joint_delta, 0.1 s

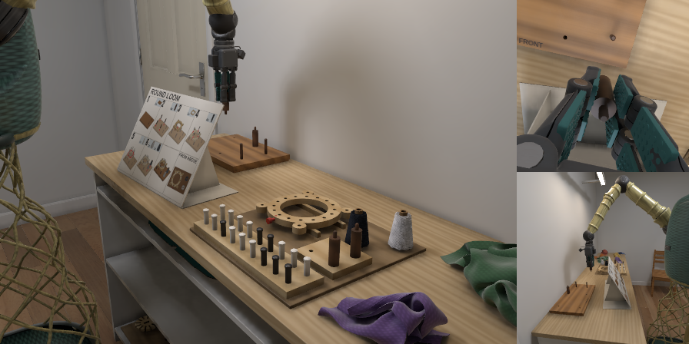R joints 135 7 17 107 -31 -35 39, 719 -129 245, 0 0 -100, -10 -100 0, 18. Torso joints 768. Base. Camera -97 -1460 521, 55 77 -33, 81 -58 -1

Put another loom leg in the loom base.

R479472533466505485509491 B500500500
